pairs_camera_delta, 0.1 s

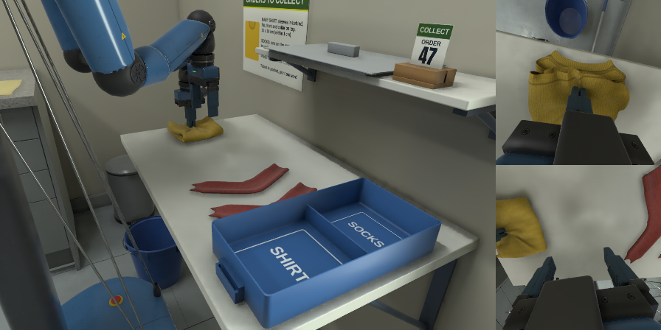R -126 -165 995, -1 90 43, 57 36 -74, 89. L -204 -150 1235, -2 90 44, 87 -20 45, 2. Base. Camera 1257, 1 -90 -44

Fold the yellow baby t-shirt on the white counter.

L: position x=+0 y=-3 z=+0 rotation rx=+0.1 ry=+0.0 rz=+0.0 grip=-2 | base forward=+0 left=+0 turn_left=+0.0
